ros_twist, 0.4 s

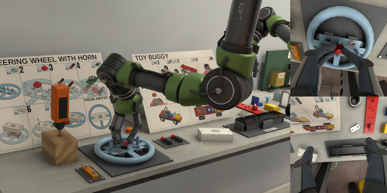R 619 -139 193, 14 5 -99, 30 -95 0, 126, tips 0 -75 146, 12 74 147, -12 74 147. L 385 397 47, -3 6 -100, 36 -93 -6, 13, tips 0 16 145, 12 -14 146, -12 -15 146. Base. Camera -691 721 524, 90 -32 -28, -31 -95 7

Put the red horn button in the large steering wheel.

right_twist: {linear: {x: 0.000, y: 0.000, z: 0.000}, angular: {x: 0.00, y: 0.00, z: 0.00}}
right_gripper: {position: 0.126}
right_thumb: {thumb_x: 0.000, thumb_y: 0.000, thumb_z: 0.000}
right_index: {index_x: 0.000, index_y: 0.000, index_z: 0.000}
right_middle: {middle_x: 0.000, middle_y: 0.000, middle_z: 0.000}
left_twist: {linear: {x: 0.000, y: 0.000, z: -0.010}, angular: {x: 0.00, y: 0.00, z: 0.00}}
left_gripper: {position: 0.000}
left_thumb: {thumb_x: 0.000, thumb_y: 0.000, thumb_z: 0.000}
left_index: {index_x: 0.000, index_y: 0.000, index_z: 0.000}
left_middle: {middle_x: 0.000, middle_y: 0.000, middle_z: 0.000}
cmd_vel: {linear: {x: 0.000, y: 0.000}, angular: {z: 0.000}}
